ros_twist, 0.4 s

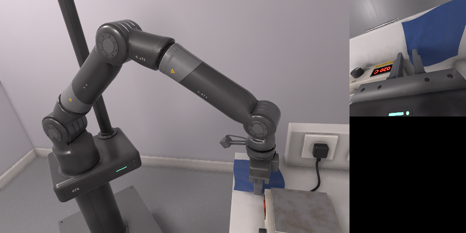R 591 400 885, -2 4 -100, -68 73 4, 24. Camera 931 5 1423, -77 38 -50, 50 86 -12

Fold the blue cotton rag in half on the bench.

twist: {linear: {x: -0.003, y: 0.004, z: -0.025}, angular: {x: 0.00, y: 0.00, z: -0.01}}
gripper: {position: 0.024}
